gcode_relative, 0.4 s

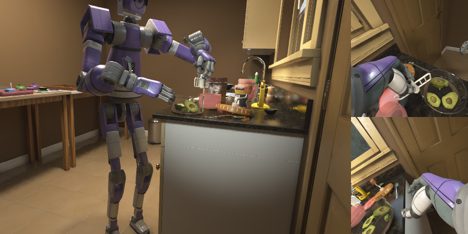R 519 -98 1004, -18 86 -47, 98 20 0, 48, tips 15 15 124, 21 79 126, 4 78 125, -12 79 121. L 443 180 1085, 0 -22 -97, -99 -11 2, 12, tips 15 -32 125, 24 -58 125, 6 -60 126, -10 -43 56. Base. Camera 1251 -650 1099, -76 63 -19, 63 78 4

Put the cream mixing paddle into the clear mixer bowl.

T1 G91 G1 X0.0 Y0.0 Z0.0 A0.0 B0.0 C0.0 S48.1
T2 G91 G1 X-0.1 Y-62.1 Z-6.0 A1.1 B1.8 C-15.6 S0.0
